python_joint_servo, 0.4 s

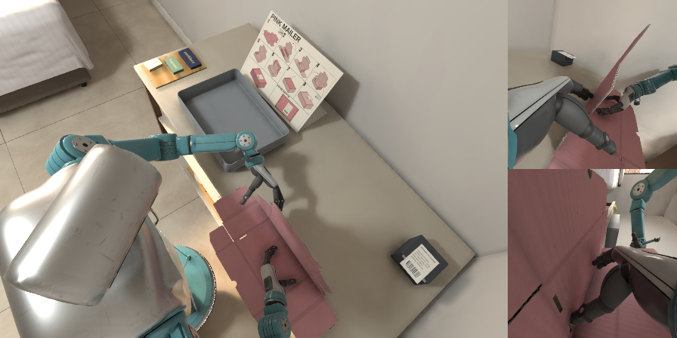R joints 11 74 -45 126 6 -8 -15, 420 -233 813, 78 3 -63, 2 100 7, 96, tips 13 -13 121, 21 103 125, 4 106 126. L joints 51 14 -41 79 98 -72 5, 449 -45 917, -69 -56 -46, -63 78 0, 96, tips 15 12 123, 20 -99 126, 4 -106 125. Torso joints 263. Base. Camera 200 -229 1767, 33 32 -89, 81 -57 9
right.servo_j([0.194, 1.298, -0.780, 2.203, 0.105, -0.146, -0.254])
right.gripper.move(0.096)
right.move_thumb(0.013, -0.013, 0.121)
right.move_index(0.021, 0.103, 0.125)
right.move_middle(0.004, 0.106, 0.126)
left.servo_j([0.888, 0.252, -0.718, 1.372, 1.716, -1.264, 0.089])
left.gripper.move(0.096)
left.move_thumb(0.015, 0.012, 0.123)
left.move_index(0.020, -0.099, 0.126)
left.move_middle(0.004, -0.106, 0.125)
torso.move(0.263)
base.move(0.000, 0.000, 0.000)

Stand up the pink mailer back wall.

right.servo_j([0.220, 1.291, -0.818, 2.193, 0.115, -0.179, -0.272])
right.gripper.move(0.087)
right.move_thumb(0.019, -0.007, 0.123)
right.move_index(0.028, 0.090, 0.127)
left.servo_j([0.852, 0.312, -0.702, 1.474, 1.642, -1.070, 0.370])
left.move_index(0.022, -0.100, 0.126)
